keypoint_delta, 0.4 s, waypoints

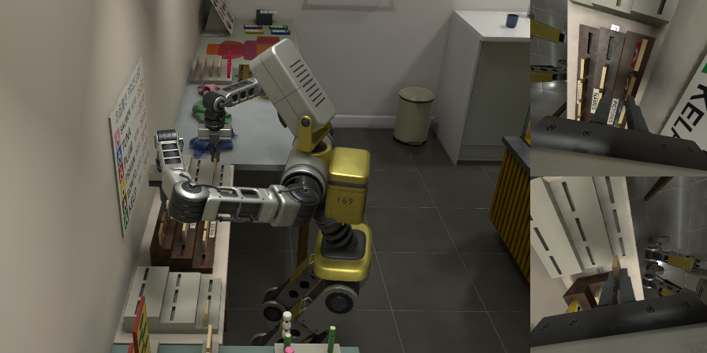R -147 969 1809, 0 100 1, 100 0 2, 7. L -254 947 1473, 0 100 0, -100 0 -1, 26. Base. Camera 1115, 1 50 87, 100 -3 0

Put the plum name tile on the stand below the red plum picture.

R477464360506499498493499498 L545509391500501499500500499 B500500500
